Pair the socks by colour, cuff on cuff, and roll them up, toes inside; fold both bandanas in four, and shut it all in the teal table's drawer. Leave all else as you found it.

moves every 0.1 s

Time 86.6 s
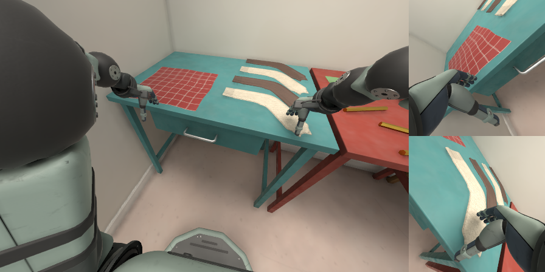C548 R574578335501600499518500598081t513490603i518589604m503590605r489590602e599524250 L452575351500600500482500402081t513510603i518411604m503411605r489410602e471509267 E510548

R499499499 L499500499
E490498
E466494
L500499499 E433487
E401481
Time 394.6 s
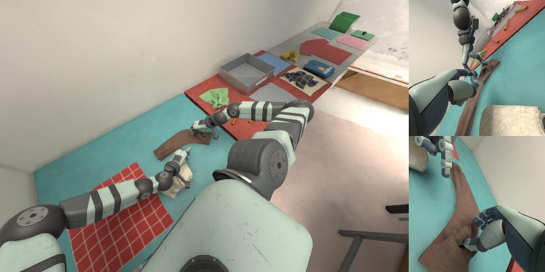C558 R491664354491600502403491523041t512513605i518566605m503566605r490567603e579588329 L475660319510593536474538411000t527435580i525407602m505466553r492468549e412586246 E448558

R497497498497500486500t500490500i500509500m500509500r500509500
R497497499497500484500t500489500i500511500m500511500r500511500
R497497500497500484500t500488500i500511500m500511500r500511500
R497497499496500485500t500490500i500509500m500510500r500509499
R497498497496500485500m500506500
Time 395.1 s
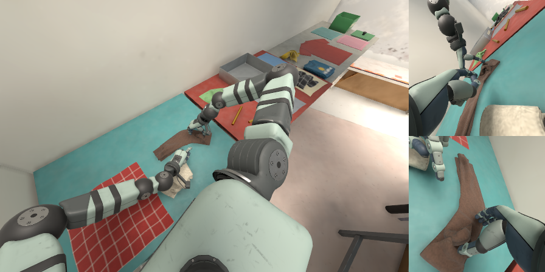C558 R491664354519598495404520522071t512498605i518581605m503581605r490581603e559566344 L475660319510593536474538411000t527435580i525407602m505466553r492468549e413586246 E448558

R498498498496500485500
R498498498497500486500r500501500
R501499497498500490500
R504500497499500494500
R506501498499500496500
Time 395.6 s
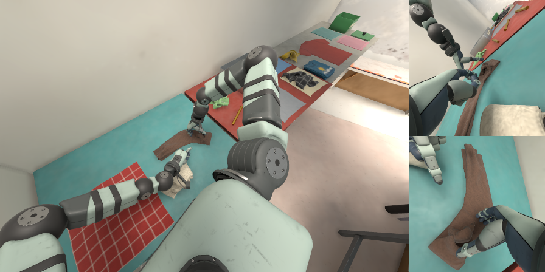C558 R492663353540591491411541521076t512495605i518583605m503583605r490584602e542558348 L476660319510593536474538411000t527435580i525407602m505466553r492468549e413586246 E448558

R507501498
R510501498501500503500
R512502497502500507500
R512502496502500509500e539518492
R513501497502500509500
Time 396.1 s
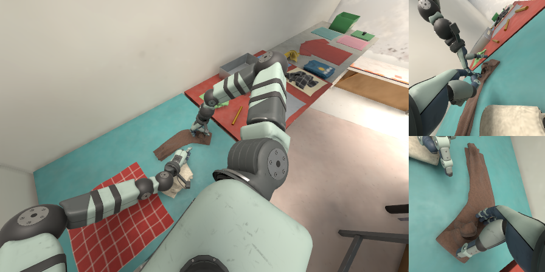C558 R496665352533594492409534521076t512495605i518583605m503583605r490584602e553562346 L476660319510593536474538411000t527435580i525407602m505466553r492468549e413586246 E448558

R514501498503500509500
R511502496503500509500
R508504494502500509500e543556470
R508504495501500509500e534550468
R510503496502500509500e527537468
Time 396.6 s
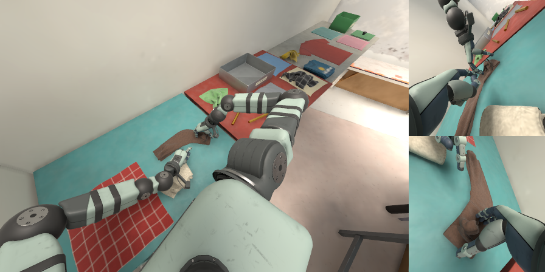C558 R500667351516599496404517522076t512495605i518583605m503583605r490584602e576586332 L475660319510593536474538411000t527435580i525407602m505466553r492468549e412586246 E448558

R509503497503500509500e522527470
R509503497502500510500e519521471
R509503497502500510500e516516473
R509503497503500509500e513515474
R507502498502500508500
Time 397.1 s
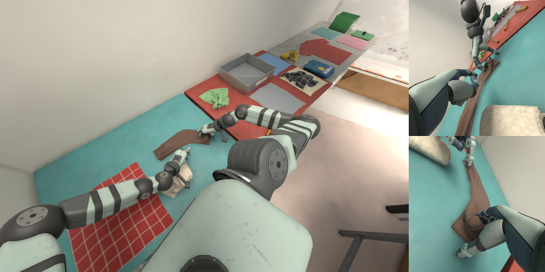C558 R505669350498600500402498522076t512495605i518583605m503583605r490584602e586598316 L475660319510593536474538411000t527435580i525407602m505466553r492468549e412586246 E448558

R504501498501500505500
hold
hold
hold
hold
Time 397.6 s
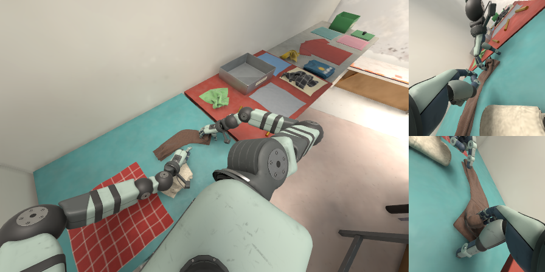C558 R505669350494600501403494522076t512495605i518583605m503583605r490584602e588599313 L475660319510593536474538411000t527435580i525407602m505466553r492468549e413586246 E448558

hold
R501501499500501499500
R501503500
R501502500
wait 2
R499500499t500503500i500497500m500496500r500496500
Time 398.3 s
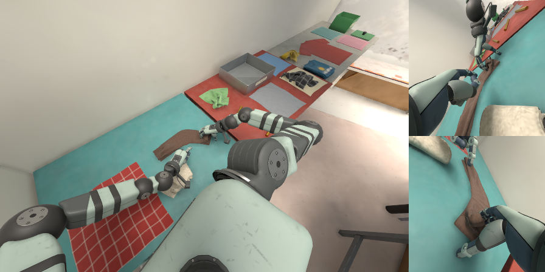C558 R506670350495600501403495523076t512495605i518583605m503584605r490584602e587599313 L475660319510593536474538411000t527435580i525407602m505466553r492468549e412586246 E448558

R498500499501500500500t500506500i500493500m500493500r500493500
R497499500t500509500i500490500m500490500r500490500
R497499499t500510500i500489500m500489500r500489500
R498499499t500510500i500489500m500488500r500488500
R498499499500500501500t500510500i500489500m500488500r500488500
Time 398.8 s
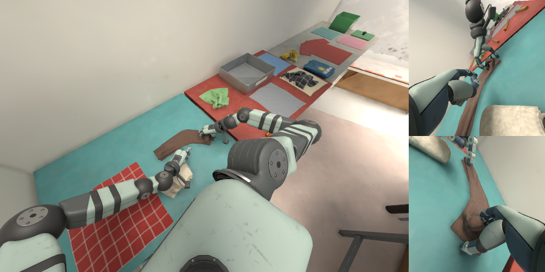C558 R504670351495600502403495523052t512506605i518571605m503571605r490571602e587600314 L475660319510593536474538411000t527435580i525407602m505466553r492468549e413586246 E448558

R497500499t500510500i500488500m500488500r500488500
R497500499t500509500i500495500m500495500r500495500
R498499500501500501500t500509500i500495500m500495500r500495500
R498499500t500500499m500499500r500495500
R497499500t501505499i500493499m500496500r500492500
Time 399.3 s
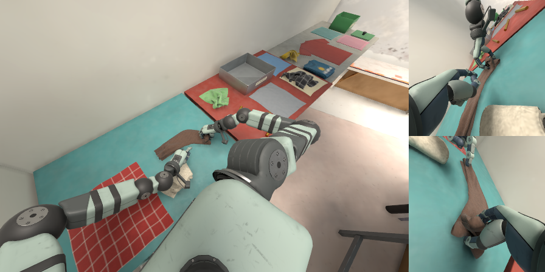C558 R503670351493600502403493523030t512518605i518560606m503560605r490559602e586600314 L475660319510593536474538411000t527435580i525407602m505466553r492468549e413586246 E448558

R497499500500500501500t500502500i500498500m500498500r500499500
R497500499t500504500i500498500m500499500r500499500
R498500499500500501500t501509498i499496499m500498499r500498500
R498499500501500501500t500501500i499500500m500500501r500501500
R497499500501500502500i500502500m500500501r500502500
